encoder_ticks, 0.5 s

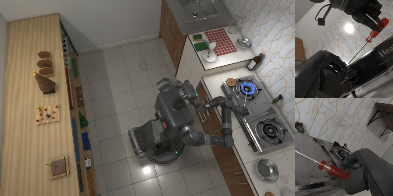R joints 65 22 -71 91 -5 -102 95, 622 -172 117, 45 -24 -86, 61 -61 50, 17, tips 15 30 124, 24 62 125, 7 63 125, -10 43 56, -22 41 51. L joints 40 14 -80 73 -83 -68 122, 577 2 24, 96 -11 -26, -26 3 -97, 26, tips 15 -26 124, 21 -67 125, 4 -67 125, -13 -68 121, -28 -70 109. Torso joints 266. Base. Camera -372 -402 1642, 16 40 -90, 93 -37 1
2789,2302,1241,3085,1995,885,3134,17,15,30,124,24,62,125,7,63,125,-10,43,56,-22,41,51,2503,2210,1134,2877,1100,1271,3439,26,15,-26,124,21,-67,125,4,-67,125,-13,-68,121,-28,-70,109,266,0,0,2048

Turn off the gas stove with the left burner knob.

2789,2303,1242,3087,1995,884,3135,2,18,55,115,22,50,121,6,51,121,-10,43,56,-22,41,51,2528,2176,1144,2800,1097,1289,3479,26,15,-26,125,21,-67,125,4,-67,125,-13,-68,122,-28,-70,109,266,0,0,2048
